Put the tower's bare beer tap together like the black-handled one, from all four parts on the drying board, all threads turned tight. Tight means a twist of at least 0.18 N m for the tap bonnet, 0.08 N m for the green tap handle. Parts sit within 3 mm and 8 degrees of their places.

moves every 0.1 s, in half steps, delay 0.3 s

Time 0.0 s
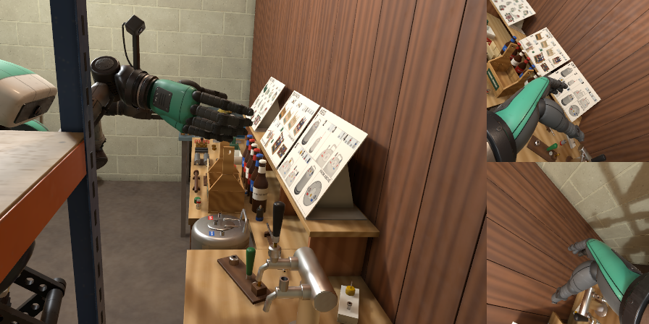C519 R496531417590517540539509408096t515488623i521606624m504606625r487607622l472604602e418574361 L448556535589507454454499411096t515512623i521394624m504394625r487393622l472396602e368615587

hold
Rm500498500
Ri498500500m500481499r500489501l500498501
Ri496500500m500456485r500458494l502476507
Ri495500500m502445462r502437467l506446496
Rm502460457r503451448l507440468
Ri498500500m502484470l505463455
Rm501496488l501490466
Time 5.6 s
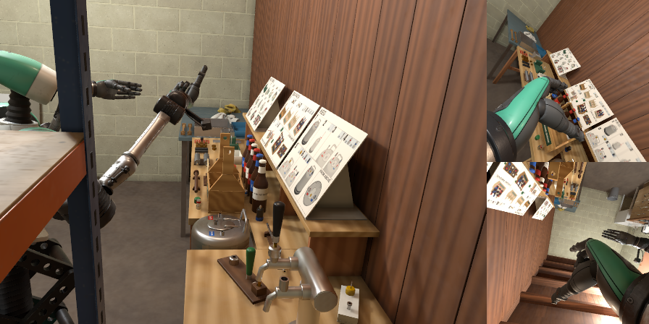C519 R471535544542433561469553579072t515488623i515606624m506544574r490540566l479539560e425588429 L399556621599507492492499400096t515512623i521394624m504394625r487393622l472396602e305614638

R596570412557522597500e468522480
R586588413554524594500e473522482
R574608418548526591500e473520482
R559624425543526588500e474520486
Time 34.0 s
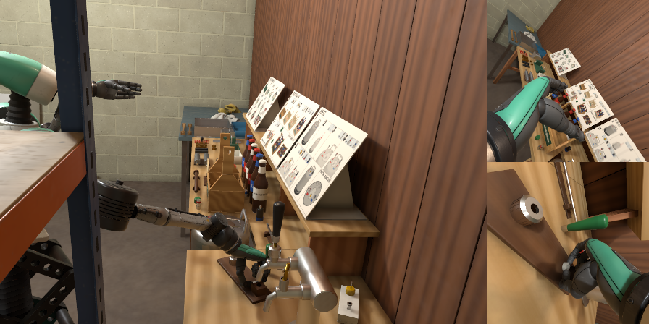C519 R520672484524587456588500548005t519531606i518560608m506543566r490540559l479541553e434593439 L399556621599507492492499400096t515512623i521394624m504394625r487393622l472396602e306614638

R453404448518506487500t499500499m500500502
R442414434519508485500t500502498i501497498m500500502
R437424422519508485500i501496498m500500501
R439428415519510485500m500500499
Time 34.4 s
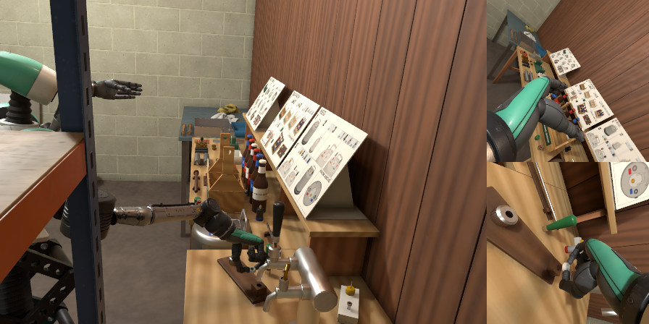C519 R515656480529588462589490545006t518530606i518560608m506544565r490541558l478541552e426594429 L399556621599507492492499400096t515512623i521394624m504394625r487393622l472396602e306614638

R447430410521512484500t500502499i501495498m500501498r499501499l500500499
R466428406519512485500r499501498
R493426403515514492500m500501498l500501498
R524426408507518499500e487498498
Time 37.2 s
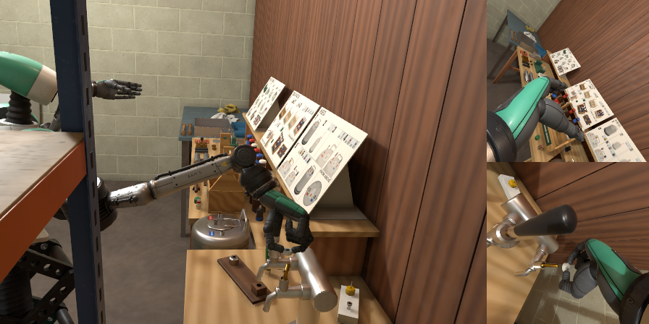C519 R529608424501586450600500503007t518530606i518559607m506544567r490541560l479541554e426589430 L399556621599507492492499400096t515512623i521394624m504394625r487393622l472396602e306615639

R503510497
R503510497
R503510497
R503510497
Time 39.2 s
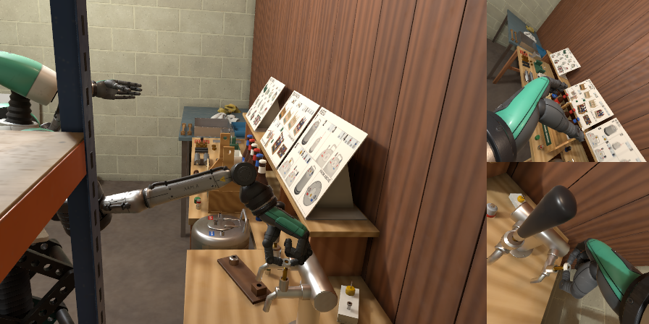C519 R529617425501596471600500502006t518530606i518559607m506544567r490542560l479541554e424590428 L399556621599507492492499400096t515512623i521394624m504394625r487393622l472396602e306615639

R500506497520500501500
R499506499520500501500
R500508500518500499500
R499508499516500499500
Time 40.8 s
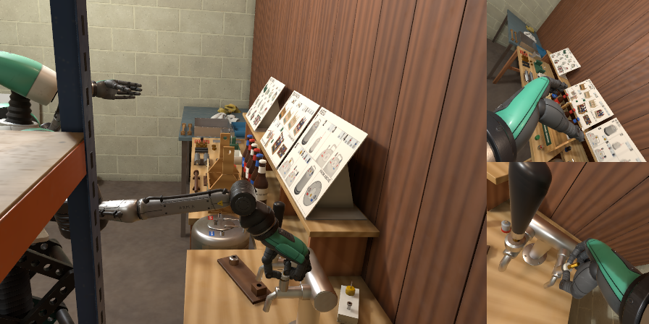C519 R529625425500600500600500502006t518530606i518559607m506544568r490542560l479541554e423590427 L399556621599507492492499400096t515512623i521394624m504394625r487393622l472396602e306615639

R500498500
Rt501501500r500500499
Rl500501499
hold
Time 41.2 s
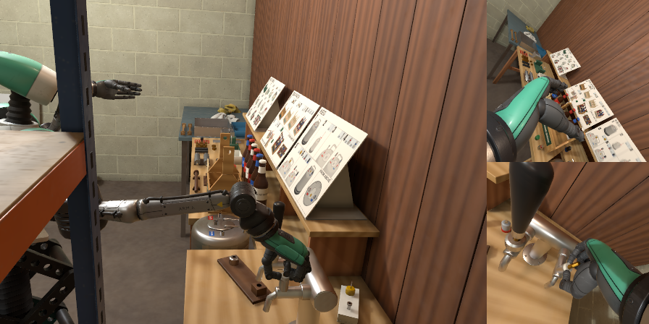C519 R529625425500600500600500502006t517531606i518559608m506544568r490542560l479540555e423590427 L399556621599507492492499400096t515512623i521394624m504394625r487393622l472396602e306615639

hold
hold
Ri500498500
Rt499500500i500499500
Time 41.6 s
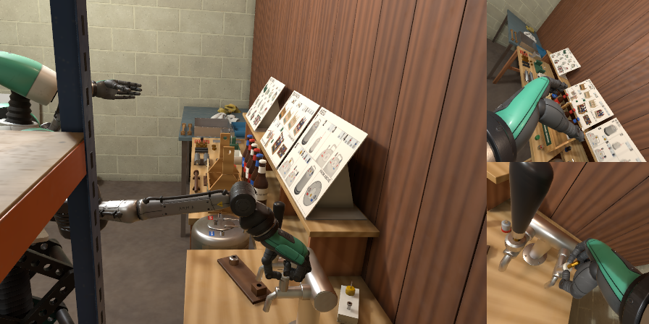C519 R529625425500600500600500502006t518531606i518560608m506544568r490542560l478541554e423590427 L399556621599507492492499400096t515512623i521394624m504394625r487393622l472396602e306615639

Rt500499500i500501500
Rt500498500i500502499
Rt500497500i500502499
Rt500496500i500503499
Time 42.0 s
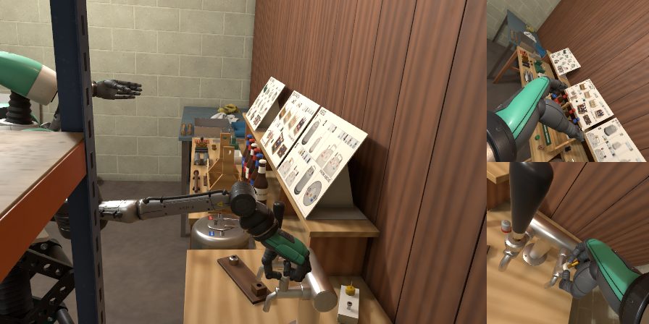C519 R529625425500600500600500502006t518531606i518560608m506544568r490542560l478541554e423590427 L399556621599507492492499400096t515512623i521394624m504394625r487393622l472396602e306615639

Rt499491501i499508500m500500502r500500502l500500502
Rt499495500m500500504r500500503
Rt499498500m500500505
Rr500500502l500500502
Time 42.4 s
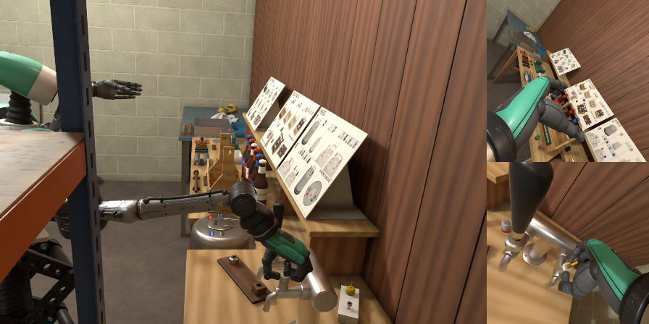C519 R529625425500600500600500502011t518527606i518563607m506544568r490542560l478541554e423590427 L399556621599507492492499400096t515512623i521394624m504394625r487393622l472396602e306615639

R500492500i500501500m500500502r500500502
R500478500t500501500m500500501r500500502
R499462501l501500501
R499448501m500500501r500499501
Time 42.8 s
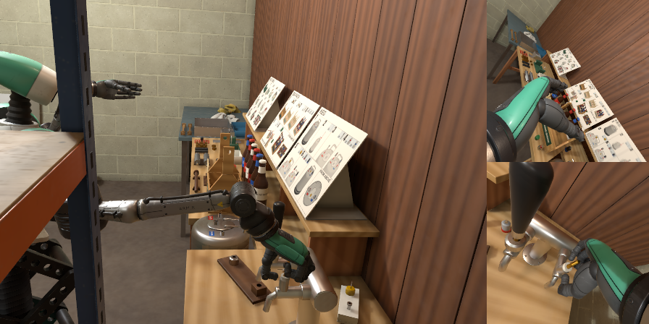C519 R529625425500600500600500502019t517523607i517570608m506544573r490542563l478541557e423590427 L399556621599507492492499400096t515512623i521394624m504394625r487393622l472396602e306615639

R500444500r500499501l500499501
R500450500r500499501l500499501
R500466500r500499501
R500484500
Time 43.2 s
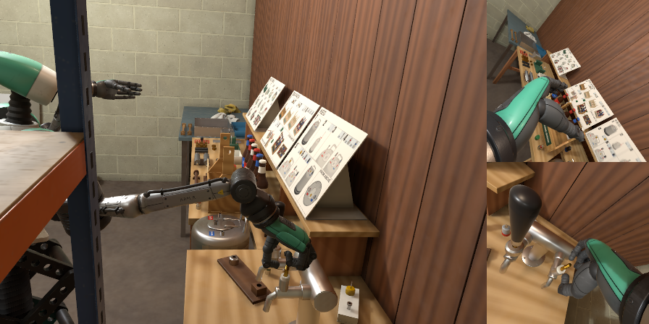C519 R529617425501600500600499502019t517523607i517571608m506544574r490541565l479541558e424589428 L399556621599507492492499400096t515512623i521394624m504394625r487393622l472396602e306615639

R500496500l501499501
hold
hold
Rt500499501i500501502m500500501
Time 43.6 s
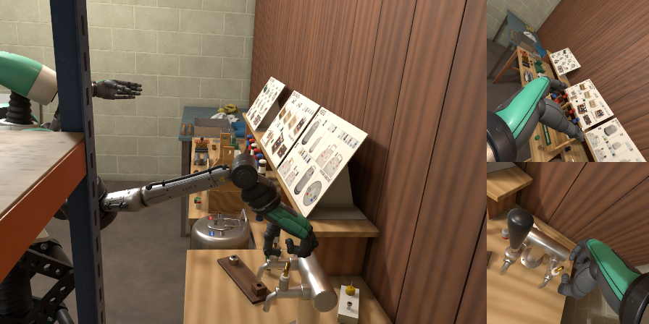C519 R529611425500600500600500502018t517523607i517571608m506544574r490540566l479539559e426588430 L399556621599507492492499400096t515512623i521394624m504394625r487393622l472396602e306615639

Rt501494508i500508510m499501511
Rt502482516i501521517m499511532
Rt499472515i503529513m499541546
Rt500473507i505521505m501554537
Rt498482501i505511500m501546517
Rt498492499i504505499m501527502
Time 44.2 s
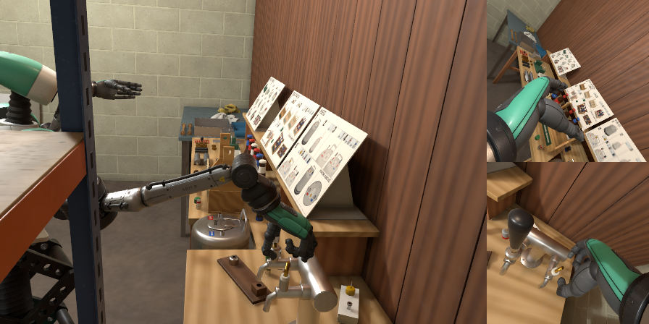C519 R529611425500600500600500502042t519511620i517588623m505549599r490540566l479539560e426588430 L399556621599507492492499400096t515512623i521394624m504394625r487393622l472396602e306615639

hold
hold
R481492506495494486500t499505501i500496500m500494499
R460486518488488473500t500511501i500491500m500488500
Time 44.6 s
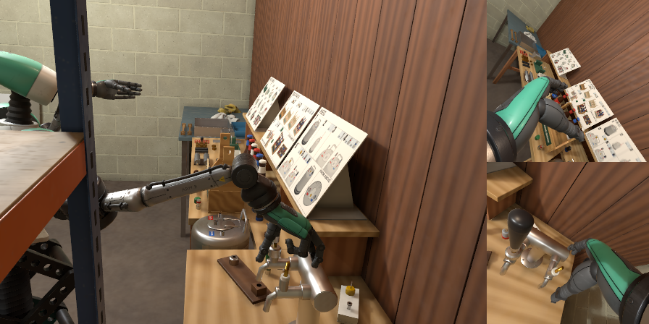C519 R529611425500600500600500502096t516488623i523604625m506604626r490540566l479539560e426588430 L399556621599507492492499400096t515512623i521394624m504394625r487393622l472396602e306615639

R432484530486486467500t500515501i500492499m500488500
R416484542486486464500t500513500i501495498m500487500e383526437
R407490558486484464500t500512500i501493499m500488500
R403496575487480465500t500513500i500488500m500488500
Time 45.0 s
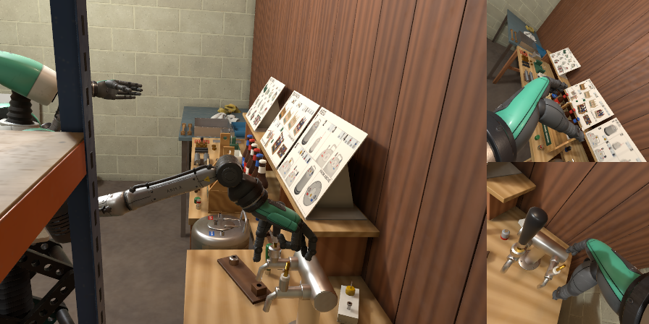C519 R524609428513599495599487508084t515496624i523594627m506597625r490540566l479539560e418590423 L399556621599507492492499400096t515512623i521394624m504394625r487393622l472396602e306615639

R412510591490480474500t500513500i500487500m500488500
R429526600495482486500i500488500m500493500e441518489
R453540608499482496500t500502500i500499500m500498500r500500499l500500499e486514499
R474550611501484504500i500499500m500498500r500501500l500501500e515504502
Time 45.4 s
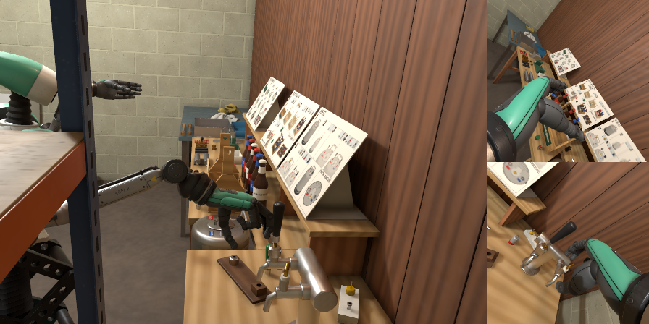C519 R506607440539591487591464522054t515513624i524583625m506582625r490540566l479539560e393594412 L399556621599507492492499400096t515512623i521394624m504394625r487393622l472396602e306615639

R489560610501486513500i500499500m500499500e545494508
R498562607502488517500t500504500i500496500m500497500r500500499l500500499e564490514
R505564606502490520500t500502500i500498500r500499500l500499500e578490520
R509564605503490521500t500503500i500499500
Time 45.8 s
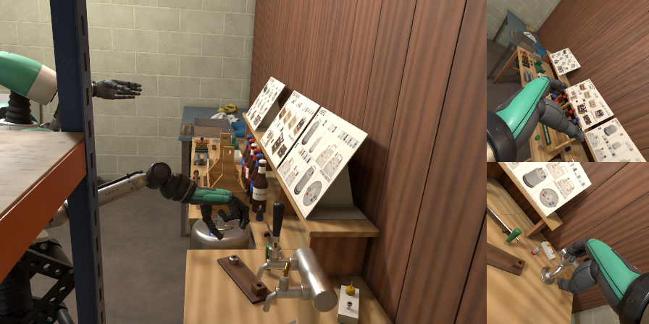C519 R498614460543590490587462532045t515517624i524578625m506577625r490540566l479539559e387597411 L399556621599507492492499400096t515512623i521394624m504394625r487393622l472396602e306615638

R512568602503490521500t500507499i500497500m500496499r500500498l500500499
R513572600502490523500t499500500i500499500m500499500r500501500l500501500
R515574597503492524500t500498500m500501500l500500501
R517578593505492526500
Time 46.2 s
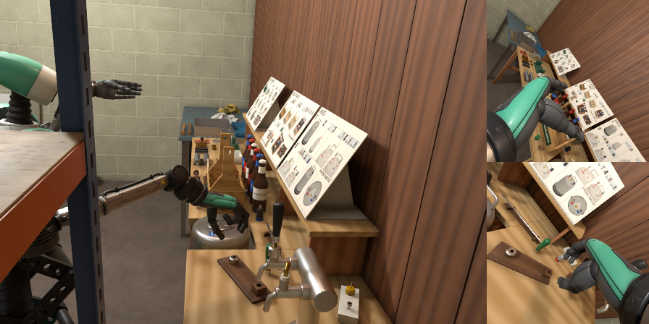C519 R499630486529595495589475539039t515520624i524574625m506574625r490540566l479539559e403594415 L399556621599507492492499400096t515512623i521394624m504394625r487393622l472396602e306614639

R513576580503492524500
R511572563503492521500
R508558539504494516500
R505544520502498511500
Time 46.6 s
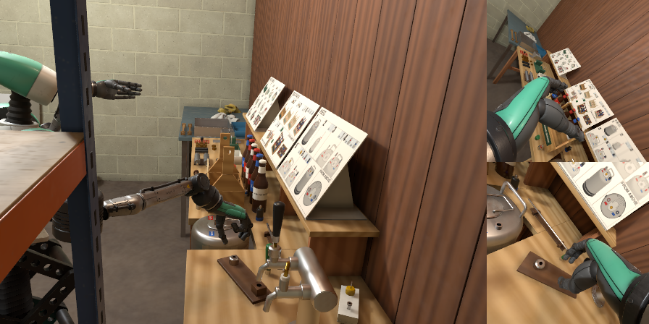C519 R502646506511599498589491544039t515520624i524573625m506574625r490541566l478539560e422592426 L399556621599507492492499400096t515512623i521394624m504394625r487393622l472396602e306615639

R503524506
R501510501
hold
R500498500500498500500
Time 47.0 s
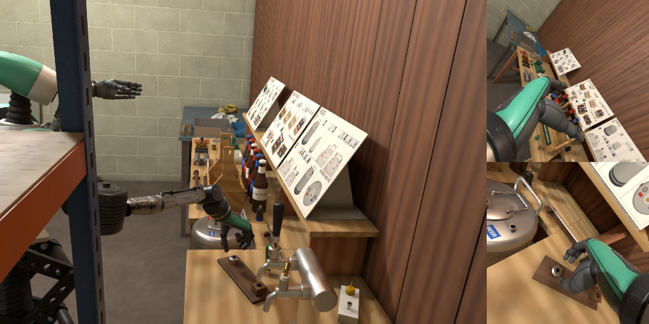C519 R503657513500600500588500547039t515520624i524574625m506574625r490541566l478539560e431593435 L399556621599507492492499400096t515512623i521394624m504394625r487393622l472396602e306615639

hold
hold
hold
hold
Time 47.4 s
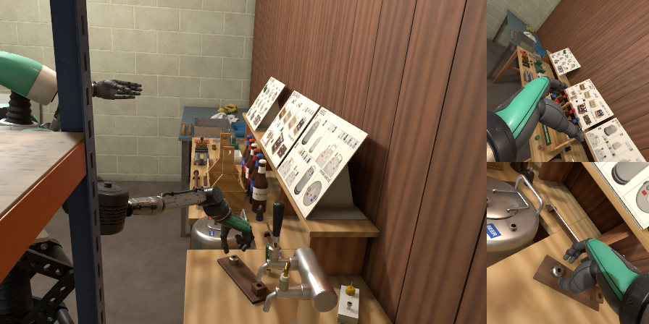C519 R503658513500600500588500547039t515520624i524574625m506574625r490541566l478539560e432593436 L399556621599507492492499400096t515512623i521394624m504394625r487393622l472396602e306615639

hold
R499498499
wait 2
R499500501
R500512503
R500526503
R500536500
R500540500
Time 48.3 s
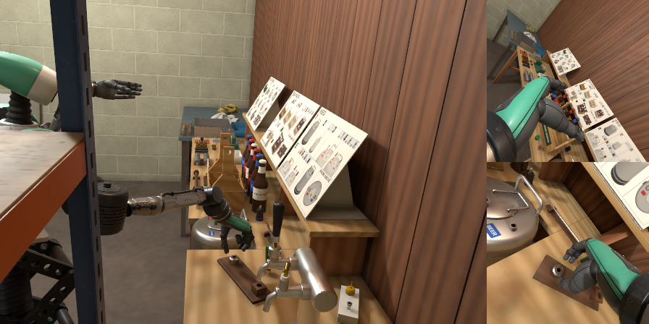C519 R503658513500600500588500547039t515520624i524574625m506574625r490541566l478539560e431593435 L399556621599507492492499400096t515512623i521394624m504394625r487393622l472396602e306615639

R500534500
R500524500
R499512499
hold
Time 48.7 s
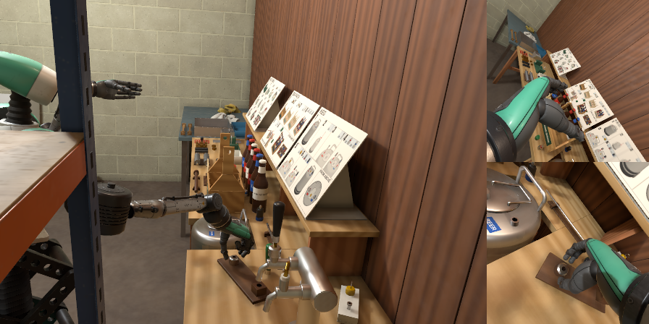C519 R503665514500600500588500547039t515520624i524574625m506574625r490541566l478539560e433594437 L399556621599507492492499400096t515512623i521394624m504394625r487393622l472396602e306615639

hold
Rt500503500i500497500m500498500
Rt500508500i500492500m500492500
Rt500506500i500494500m500494500
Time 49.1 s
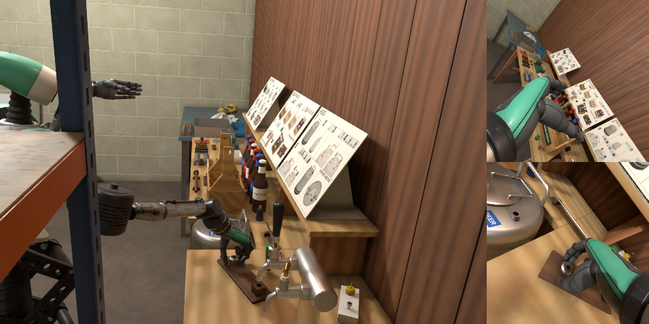C519 R503668514500600500588500547039t515520624i524574625m506574625r490541566l478539560e433594438 L399556621599507492492499400096t515512623i521394624m504394625r487393622l472396602e306615639

Rt500505499i500498499m500498499l501500499
Rt500511498i499495499m500496499r500500497l501500497
Rt501516496i499493498m500494498
Rt501513496i499492498r500500497l501500497
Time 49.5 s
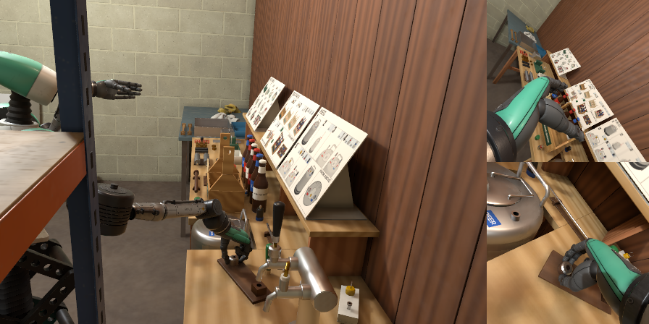C519 R503668514500600500588500547027t515525624i524568625m506568625r490541566l478539560e433594437 L399556621599507492492499400096t515512623i521394624m504394625r487393622l472396602e306615639

Rt501513496i499491498m500493498r500500497l501501497
hold
Rt501513497r500500497l500500498
Rr500500497l500500498
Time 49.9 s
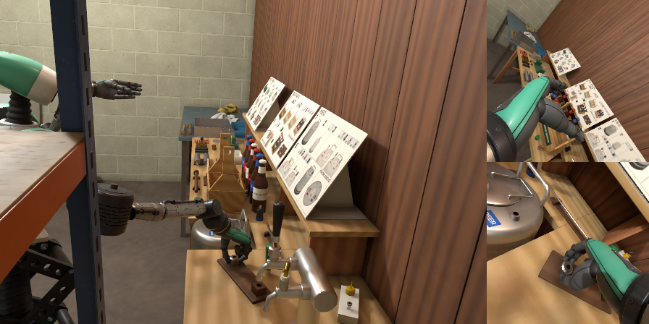C519 R503668514500600500588500547023t515529624i524567625m506567625r490540563l479539557e433594437 L399556621599507492492499400096t515512623i521394624m504394625r487393622l472396602e306615639

R500496500
R500480500r499501498l500501498
R501458499500502497500
R501432486499506490500
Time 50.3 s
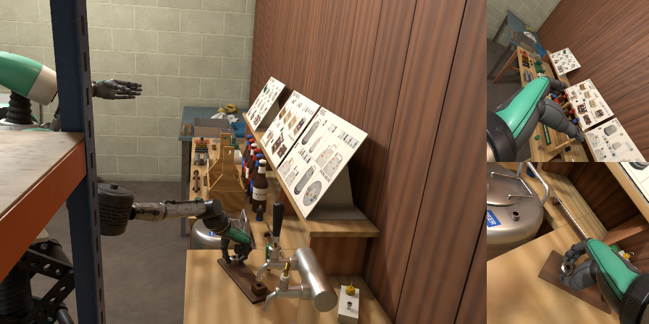C519 R503668514500600500588500547023t515528624i524566625m506566625r491540559l479539553e433594437 L399556621599507492492499400096t515512623i521394624m504394625r487393622l472396602e306615639

R500414473501508483500t502514496r500501499l500501499
R501402456501510477500
R504396445500510476500
R506396438500510479500r500501499e451500455
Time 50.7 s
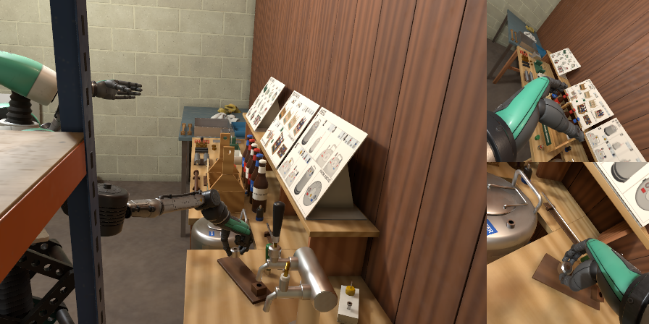C519 R503658512505600499589496545023t515528624i524566625m506566625r490541557l479540552e431593435 L399556621599507492492499400096t515512623i521394624m504394625r487393622l472396602e306615639

R506398435501510480500e451506461
R506400435499510482500e455510465
R507398434499510482500
R507402431501510483500
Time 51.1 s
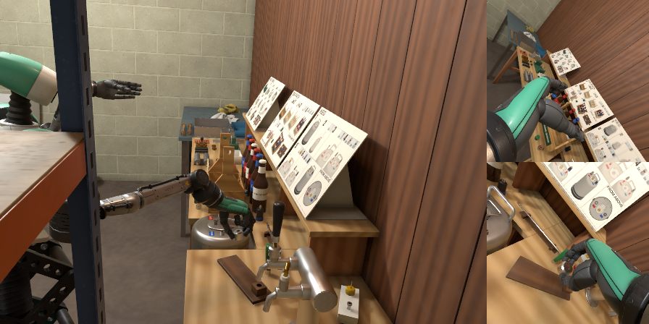C519 R504637500521598499590481538023t516528624i524567625m506566624r490542556l478541551e421592425 L399556621599507492492499400096t515512623i521394624m504394625r487393622l472396602e306615639

R507406428501510483500
R512406427501510483500
R513408426501510486500e475508488
R516410420501512489500e485512492
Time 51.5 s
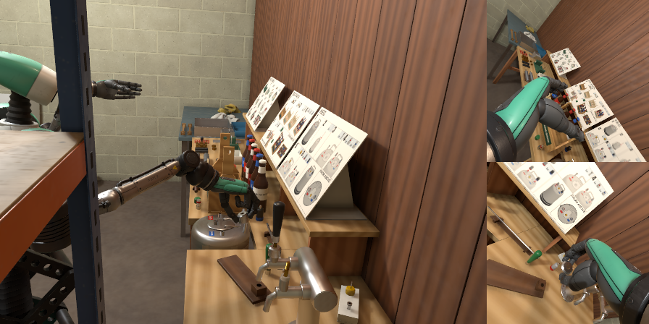C519 R506616485534594497590469531023t516528624i524567625m506566624r490543556l478541551e411593419 L399556621599507492492499400096t515512623i521394624m504394625r487393622l472396602e306615639

R519416415502514490500
R524426408502516496500
R530442402503518503500
R541464397505520512500
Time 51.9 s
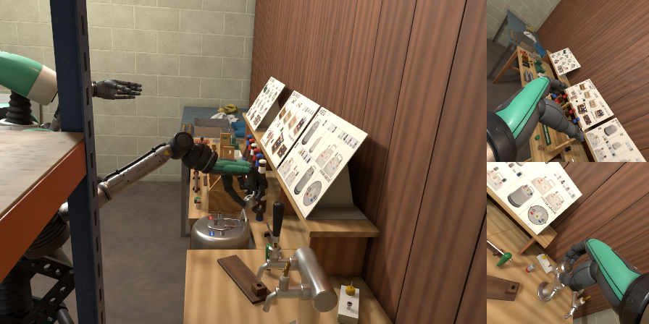C519 R509597469543590495588460524023t516528624i524567625m506566624r490543556l478541551e406595417 L399556621599507492492499400096t515512623i521394624m504394625r487393622l472396602e306615639

R550490395507520523500
R554518396510522532500
R555538403511522536500
R549552420510520537500
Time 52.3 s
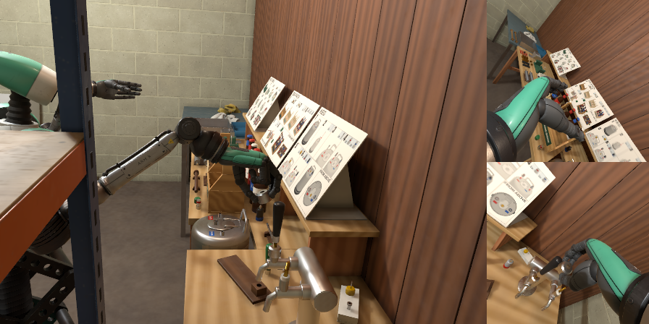C519 R516586448537592493592463511023t516528624i524567625m506566624r490543556l478541551e409594418 L399556621599507492492499400096t515512623i521394624m504394625r487393622l472396602e306615639

R538556441510516534500
R523550466506512524500
R512538484502508517500
R505520493
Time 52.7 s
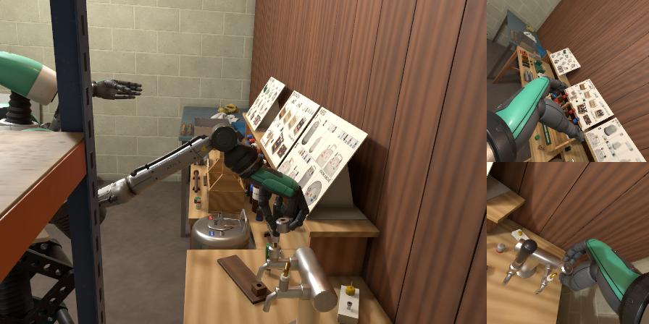C519 R526595429511599498599489496023t516528624i524567625m506566624r490543556l478541551e421589425 L399556621599507492492499400096t515512623i521394624m504394625r487393622l472396602e306615639

R500506497
hold
R500500500500500500500
hold
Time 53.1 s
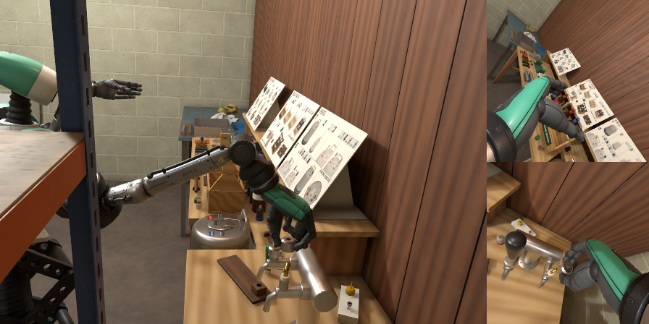C519 R528602425500600500600500491023t516528624i524567625m506566624r490543556l478541551e427587431 L399556621599507492492499400096t515512623i521394624m504394625r487393622l472396602e306615639

hold
Rt500513497l500501500
R500502500
R501506501
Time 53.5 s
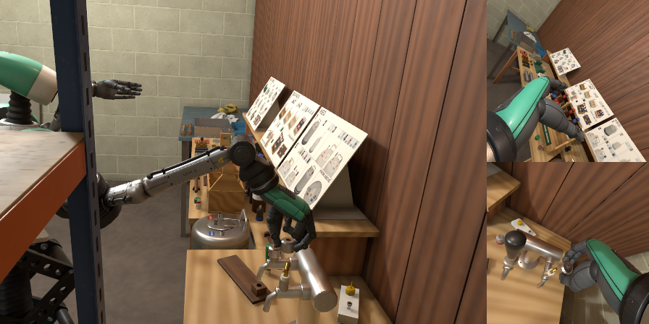C519 R528602425500600500600500491023t516528624i524567625m506566624r490543556l478541551e427587431 L399556621599507492492499400096t515512623i521394624m504394625r487393622l472396602e306615639

R501510501
R501510501
R501510499
R501510499
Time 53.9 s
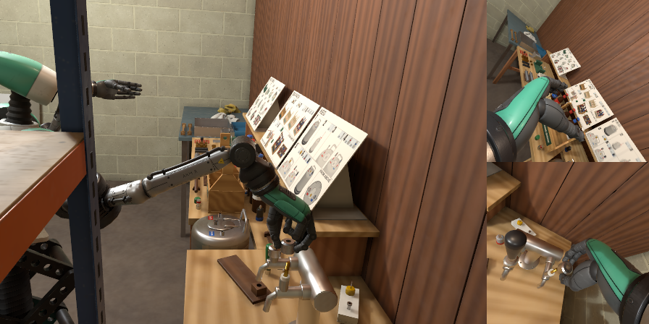C519 R528603426500600500600500491023t515528624i524566625m506566624r490543556l478542551e427587431 L399556621599507492492499400096t515512623i521394624m504394625r487393622l472396602e306615639

R503510500
R501510501
R501510501
R500510500
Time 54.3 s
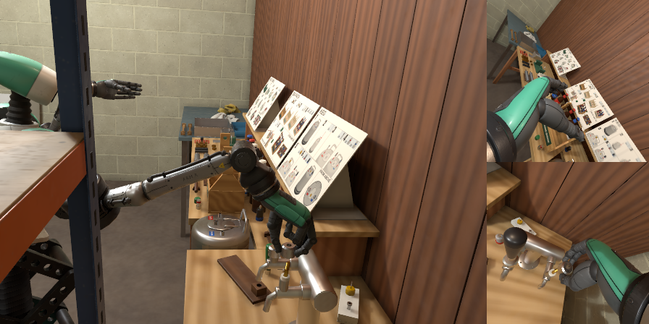C519 R529605426500600500600500491023t515528624i524566625m506566624r490543556l478542551e427588430 L399556621599507492492499400096t515512623i521394624m504394625r487393622l472396602e306615639

R501510499
R501510499
R501510501
R501508501
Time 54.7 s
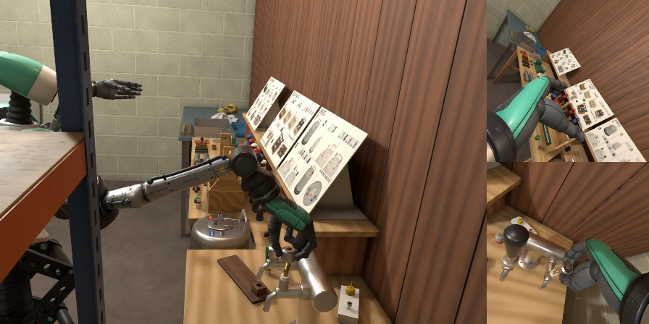C519 R529608426500600500600500491023t515528624i524566625m506566624r490543556l478542551e426588430 L399556621599507492492499400096t515512623i521394624m504394625r487393622l472396602e306615639

R501508501
R500510500t502514496i499493498
R500510500
R500510500
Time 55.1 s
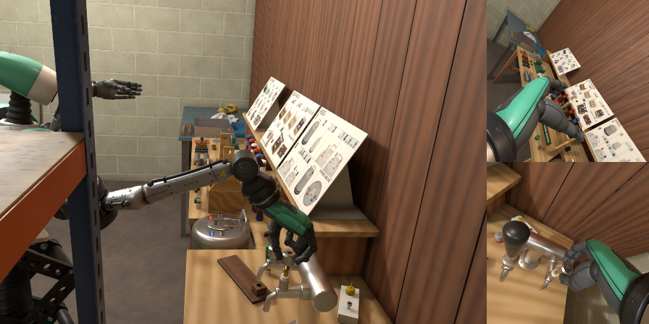C519 R529610426500600500600500491023t515528624i524566625m506566624r490543556l478542551e426588430 L399556621599507492492499400096t515512623i521394624m504394625r487393622l472396602e306615639

R500510500
R500510500
R499510499
R499510499
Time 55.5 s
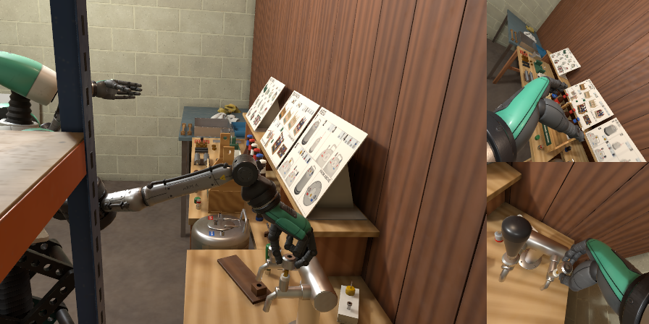C519 R529612426500600500600500491023t516528624i524567625m506566624r490543556l478542551e425589429 L399556621599507492492499400096t515512623i521394624m504394625r487393622l472396602e306615639

R497508500
R499506501
R496506501
R496504501
